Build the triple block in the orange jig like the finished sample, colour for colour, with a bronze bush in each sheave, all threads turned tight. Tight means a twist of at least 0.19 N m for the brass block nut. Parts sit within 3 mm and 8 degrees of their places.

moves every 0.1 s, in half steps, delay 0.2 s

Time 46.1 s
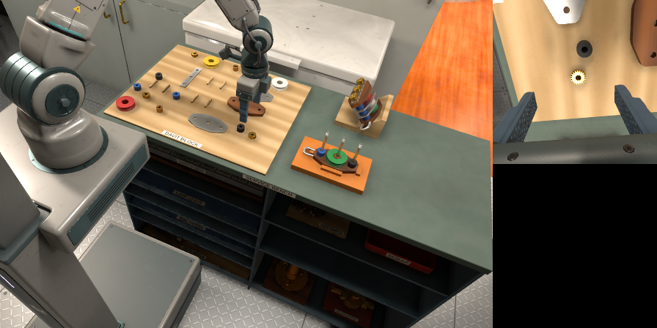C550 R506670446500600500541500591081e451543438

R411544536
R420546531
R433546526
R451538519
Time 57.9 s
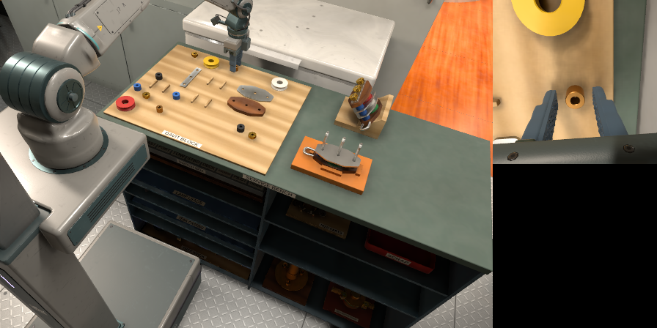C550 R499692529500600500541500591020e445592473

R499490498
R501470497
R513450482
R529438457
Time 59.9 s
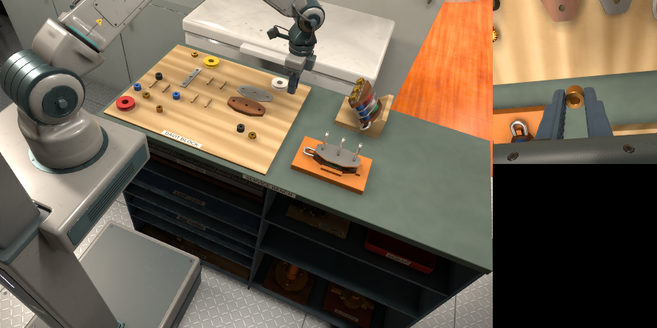C550 R545663461500600500541500591019e471564441

R561480408
R559480409
R560482411
R558486411
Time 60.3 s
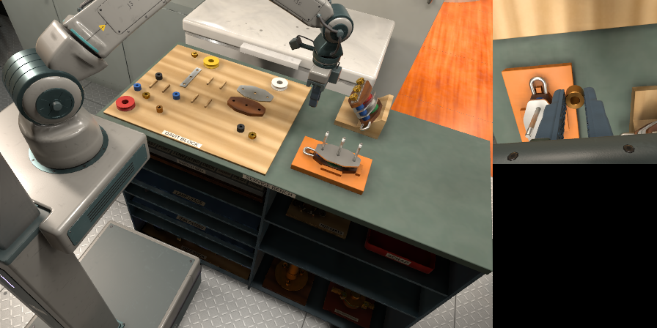C550 R558659442500600500541500591019e479565431

R553496420
R545506433
R532516454
R516524475
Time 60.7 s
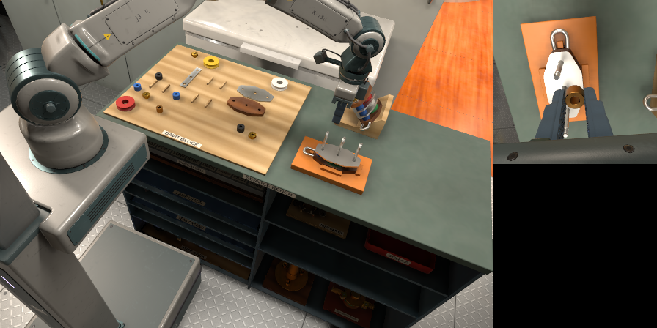C550 R571656424500600500541500591019e488571420

R505520490
R501508497
R500502500
hold
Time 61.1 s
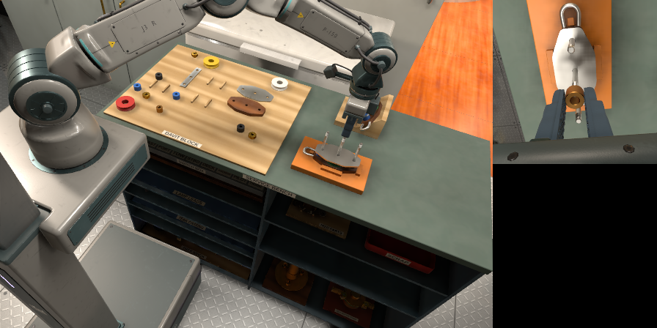C550 R574661419500600500541500591019e490574418

hold
R501504502
R500508500
R500514500
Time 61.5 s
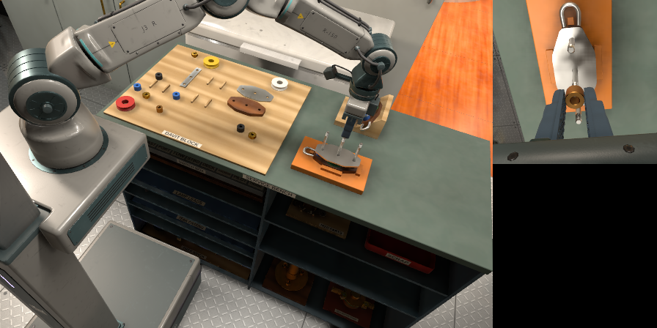C550 R574661419500600500541500591019e490574418

R498516501
R498512501
hold
hold
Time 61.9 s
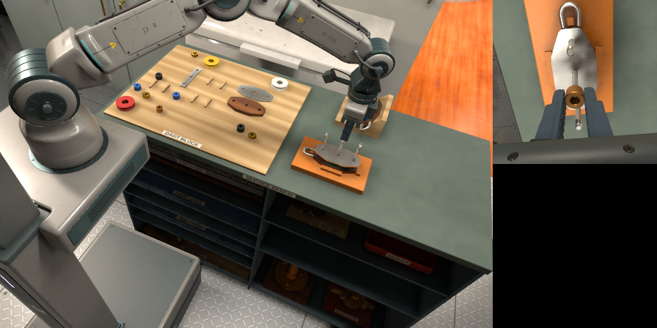C550 R574664419500600500541500591019e491576419

R500498500
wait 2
R500520500e504516509
R500540500e508526510
R500558500e511532506
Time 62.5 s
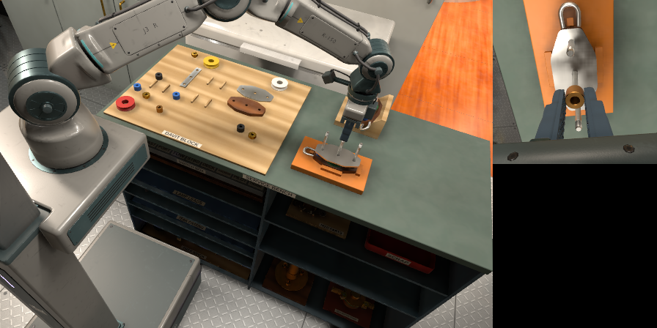C550 R574665419500600500541500591019e491577419

R499560498e513532501
R499554498e511530500
R500540500500500500510e510524498
R500522500
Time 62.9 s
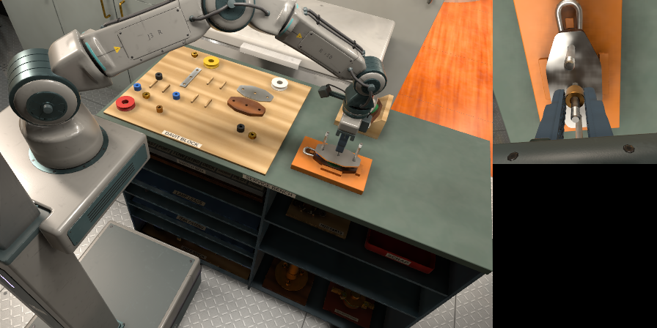C550 R574677419500600500541500591019e493583420

hold
hold
R498496501
R500478500
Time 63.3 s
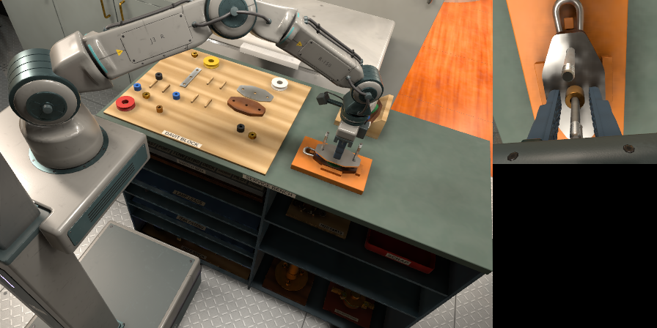C550 R574680419500600500541500591029e494585420

R500452500
R500422500
R493406505
R467414519
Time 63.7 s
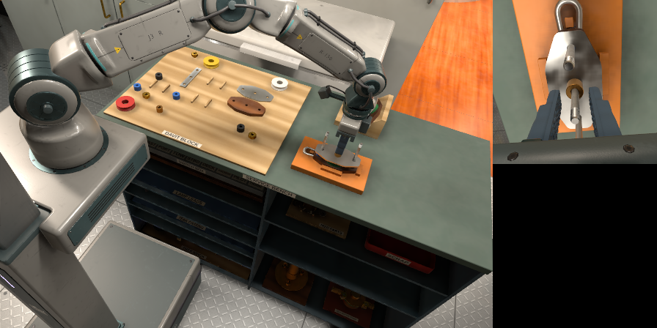C550 R574671419500600500541500591029e492580420

R436438535498500501511
R413466546
R404488552
R400502553
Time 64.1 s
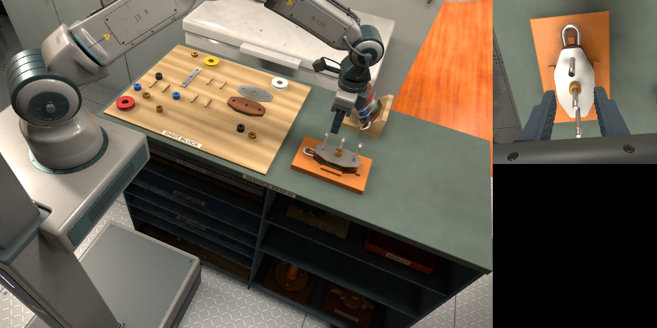C550 R562657425500600500541500591040e482564425

R401508555
R403510554
R403514554
R402516552
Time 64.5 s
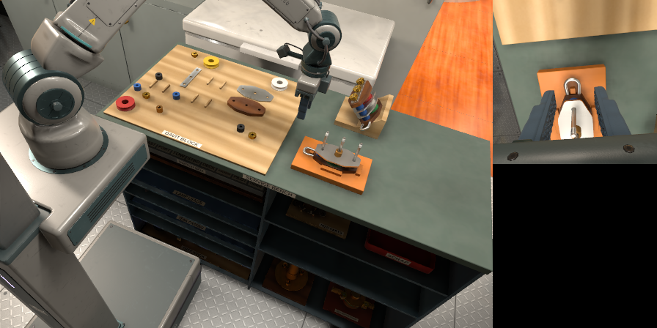C550 R541658437500600499541500591040e467552432

R403518554
R403520554
R403522554e442480528
R402522552e443484526
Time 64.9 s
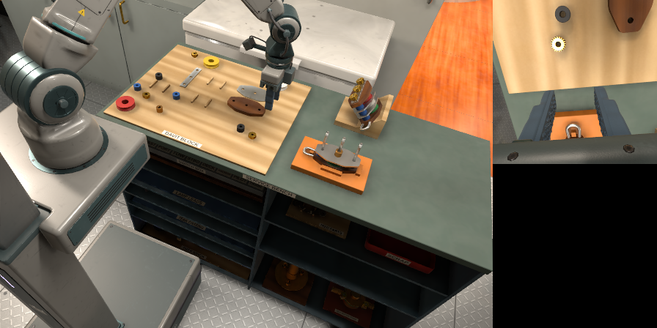C550 R520662448500600499541501591040e455546438

R404522552e445486523
R405522553e447488523
R405522553502502499500e447492523
R403522554
